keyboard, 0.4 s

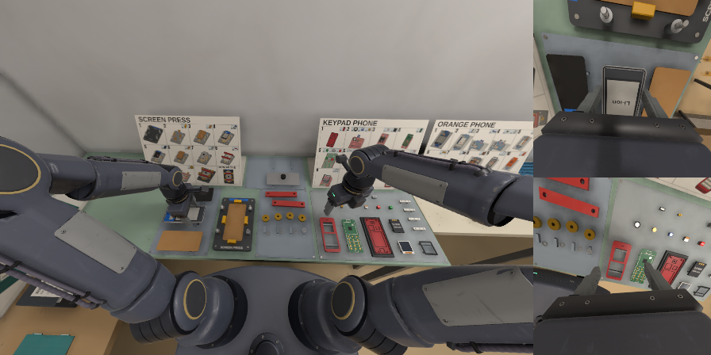R 240 523 285, 0 100 0, 95 0 31, 79. L -286 617 314, 0 100 0, 1 0 -100, 72. Base. Camera 664, 0 79 62, 100 0 0

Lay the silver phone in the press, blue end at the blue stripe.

R> x1 L> d44 r27 s12 e24 x10
